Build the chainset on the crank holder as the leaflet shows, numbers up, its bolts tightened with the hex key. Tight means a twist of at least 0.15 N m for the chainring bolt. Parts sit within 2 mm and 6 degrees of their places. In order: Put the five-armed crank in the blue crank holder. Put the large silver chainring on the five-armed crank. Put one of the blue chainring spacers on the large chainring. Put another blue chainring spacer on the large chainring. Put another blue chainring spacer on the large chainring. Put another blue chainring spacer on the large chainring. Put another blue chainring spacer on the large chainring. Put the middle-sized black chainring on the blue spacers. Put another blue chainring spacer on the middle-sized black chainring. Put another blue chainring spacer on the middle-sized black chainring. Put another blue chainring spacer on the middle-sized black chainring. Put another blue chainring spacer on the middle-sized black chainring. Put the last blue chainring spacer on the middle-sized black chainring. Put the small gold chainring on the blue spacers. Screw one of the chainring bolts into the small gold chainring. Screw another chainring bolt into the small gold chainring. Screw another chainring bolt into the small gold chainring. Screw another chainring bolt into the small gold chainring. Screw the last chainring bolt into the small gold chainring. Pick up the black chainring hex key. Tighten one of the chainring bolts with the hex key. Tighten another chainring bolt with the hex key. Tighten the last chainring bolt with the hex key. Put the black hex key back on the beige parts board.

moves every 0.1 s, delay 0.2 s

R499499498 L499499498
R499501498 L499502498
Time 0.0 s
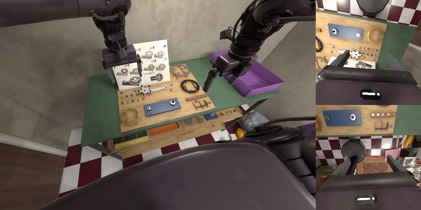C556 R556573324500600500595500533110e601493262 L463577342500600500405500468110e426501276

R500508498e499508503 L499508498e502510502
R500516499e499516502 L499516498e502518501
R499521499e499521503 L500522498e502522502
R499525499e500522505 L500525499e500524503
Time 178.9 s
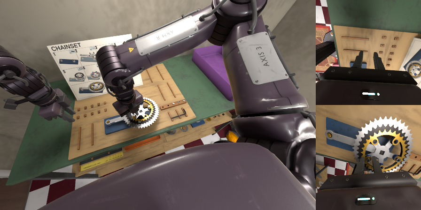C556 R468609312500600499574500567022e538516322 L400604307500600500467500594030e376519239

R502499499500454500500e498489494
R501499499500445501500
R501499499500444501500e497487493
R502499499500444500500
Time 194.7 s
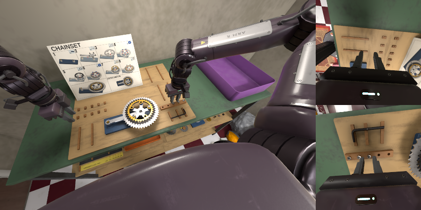C556 R521619341500600500405500468024e583517314 L400604307500600500467500594030e376519239

hold
R500500499
R499500499
hold
hold
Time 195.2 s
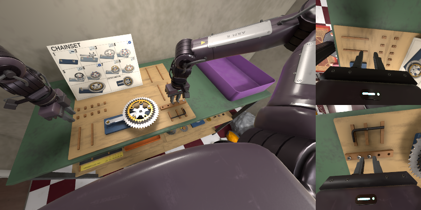C556 R521619341500600500405500468024e583517314 L400604307500600500467500594030e376519239

hold
R501506498e498508504
R500513498e499516507
R500513499e499516507
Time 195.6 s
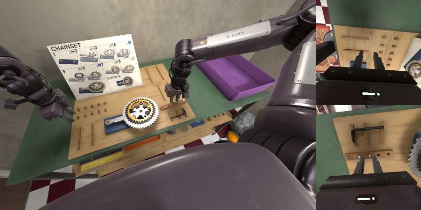C556 R520620341500600500405500468024e582517315 L400604307500600500467500595030e376519239

R501510499e499511505
R501506499e499506503
Re498503502
hold
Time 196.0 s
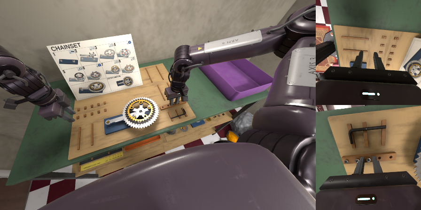C556 R521625340500600500405500468024e583522317 L400604307500600500467500594030e376519239

R500499499500500500484
hold
hold
hold
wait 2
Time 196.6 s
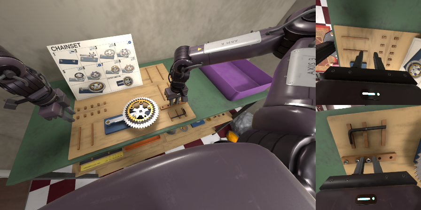C556 R520625340500600500405500468021e583523317 L400604307500600500467500594030e376519239

hold
hold
R501493499500500500490
R501483499
R500467499500499500500
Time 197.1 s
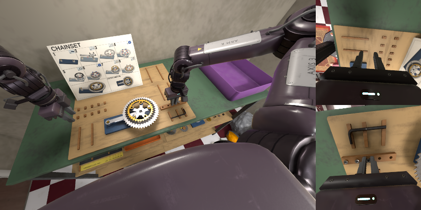C556 R520625340500600500405500468012e583523317 L400604307500600500467500594030e376519239

R498455498500496499500
R492457497500486499500
R485468496500473500500e486481498
R477483496500460500500e478483503
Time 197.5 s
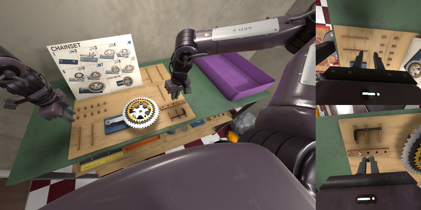C556 R519609340500600500407500462012e585518314 L400604307500600500467500595030e375519239

R471495495500451500500e472487507
R470500494500448500500e469489507
R470500494500447500500e469489506
R470499494500447500500e469490504
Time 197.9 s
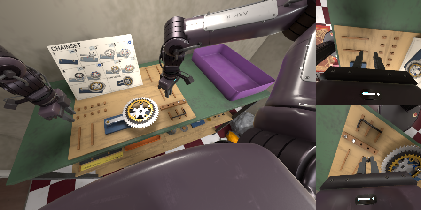C556 R509603339501600500449501414012e577511314 L400604307500600500467500594030e376519239

R470499494500446501500e469490502
R470499494499446501500
R471499494500447500500
R471500494500447500500
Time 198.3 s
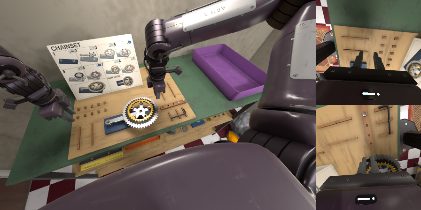C556 R493603336500600500539500408012e560504316 L400604307500600500467500594030e376519239

R471500494500447500500
R472503494500449500500e467493495
R475506495500454501500e469495494
R483505497500467501500
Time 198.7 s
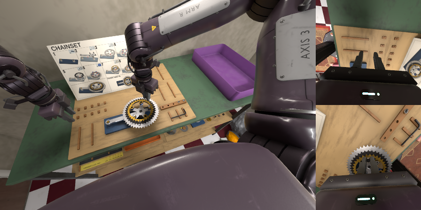C556 R481604334501600500590499456012e550502315 L400604307500600500467500594030e376519239

R492503498500482500500
R498501499500493500500
R501500499
hold
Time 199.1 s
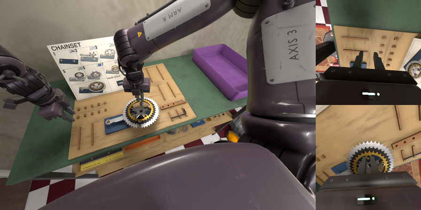C556 R474606333501600500600499498012e540500313 L400604307500600500467500594030e376519239

hold
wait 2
R502499499
R503499499
hold
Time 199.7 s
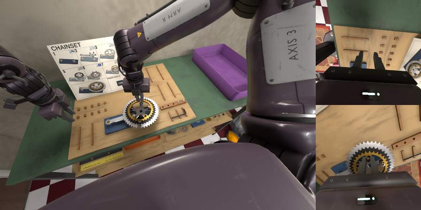C556 R474606333500600500600500498012e540500313 L400604307500600500467500595030e376519239

hold
hold
R501501500500499500500
R501502500500496500500
R501503500500496500500
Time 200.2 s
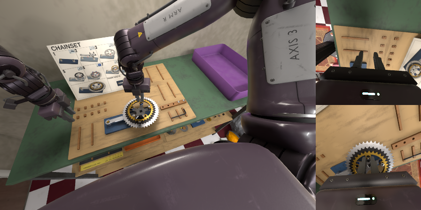C556 R475606333500600500600500498012e540500313 L400604307500600500467500595030e376519239

R501504500
R501505499
R501504499
R502503499
